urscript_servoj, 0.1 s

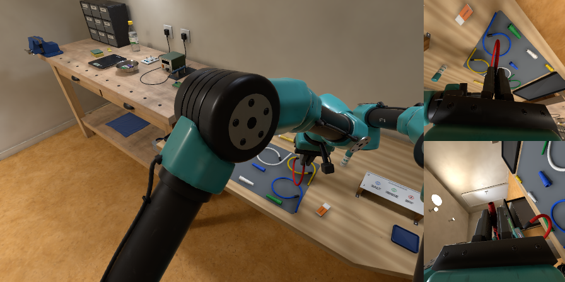R joints 9 49 69 60 80 -29, 713 -192 199, 6 98 -18, 0 -18 -98, 14. L joints -43 52 85 -25 54 -120, 597 -186 202, 14 1 -99, -1 100 1, 6. Camera 53 15 708, 74 14 -65, 18 -98 0
servoj([0.1623, 0.8547, 1.2095, 1.0539, 1.3990, -0.5042]) # right
rq_move(218) # right
servoj([-0.7591, 0.9069, 1.4805, -0.4415, 0.9496, -2.0990]) # left
rq_move(238) # left

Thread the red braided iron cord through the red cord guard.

servoj([0.1624, 0.8546, 1.2100, 1.0534, 1.4002, -0.5044]) # right
rq_move(222) # right
servoj([-0.7425, 0.9329, 1.4202, -0.4359, 0.9757, -2.1295]) # left
rq_move(255) # left
